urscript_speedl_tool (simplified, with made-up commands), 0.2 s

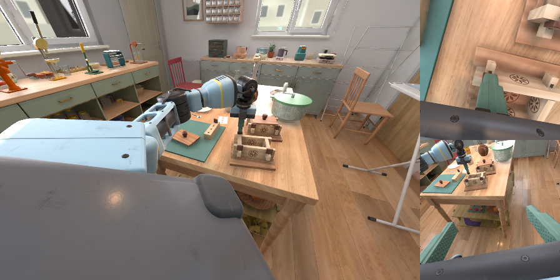R 288 135 -175, 6 40 92, 100 -3 -5, 110. L 151 388 613, 1 100 0, 99 -1 -16, 0. Base. Head 69 37. Camera 490, 0 60 80, 100 0 0

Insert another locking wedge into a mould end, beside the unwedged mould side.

right: speedl(in_tool([0.000, 0.000, 0.000, 0.00, 0.00, 0.00]), a=5)
right: rq_move(0)
left: speedl(in_tool([-0.004, 0.001, 0.026, 0.00, 0.00, 0.00]), a=5)
left: rq_move(255)
set_base([0.000, 0.000, 0.00])
set_head([0.00, 0.00])
